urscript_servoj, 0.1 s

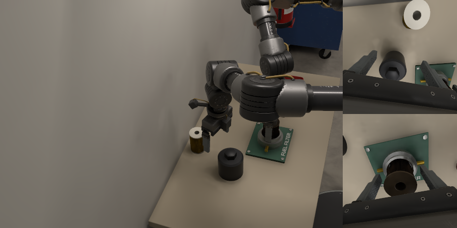R joints 102 -11 -122 109 -54 2 -140, 380 20 75, 0 0 -100, -23 -97 1, 90. L joints 99 14 -113 88 -67 7 132, 568 120 124, 5 -3 -100, -54 -84 0, 102. Torso joints 809. Camera 493 1133 1187, 16 -72 -68, -99 -12 -10
servoj([1.7872, -0.1895, -2.1282, 1.8955, -0.9433, 0.0278, -2.4488]) # right
rq_move(46) # right
servoj([1.7339, 0.2420, -1.9711, 1.5367, -1.1703, 0.1263, 2.3042]) # left
rq_move(18) # left
set_torso([0.809])

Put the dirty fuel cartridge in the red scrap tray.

servoj([1.7885, -0.1893, -2.1270, 1.8978, -0.9434, 0.0272, -2.4472]) # right
servoj([1.7000, 0.1453, -1.9510, 1.3455, -1.1616, 0.1159, 2.3828]) # left
